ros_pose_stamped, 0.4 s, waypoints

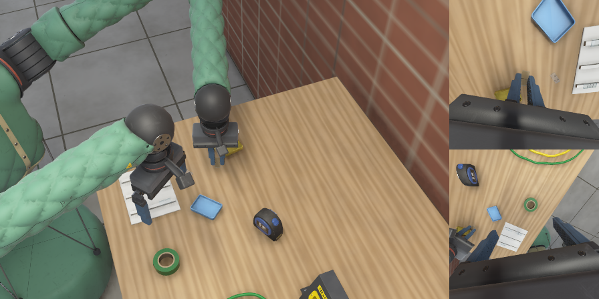R 751 8 246, 0 0 -100, 0 -100 0, 110. L 704 269 61, 0 0 -100, -86 -52 0, 13. Camera 1212 -432 1126, -37 53 -76, 85 53 -4
right_pose: {position: {x: 0.7509, y: 0.0081, z: 0.2464}, orientation: {x: 1.000, y: 0.000, z: -0.001, w: 0.001}}
right_gripper: {position: 0.1100}
left_pose: {position: {x: 0.7038, y: 0.2695, z: 0.0609}, orientation: {x: -0.871, y: 0.491, z: -0.001, w: 0.000}}
left_gripper: {position: 0.0133}

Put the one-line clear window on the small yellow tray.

right_pose: {position: {x: 0.7509, y: 0.0082, z: 0.2464}, orientation: {x: 1.000, y: 0.000, z: -0.001, w: 0.001}}
left_pose: {position: {x: 0.6860, y: 0.3335, z: 0.0500}, orientation: {x: -0.935, y: 0.354, z: -0.001, w: 0.002}}
left_gripper: {position: 0.0087}
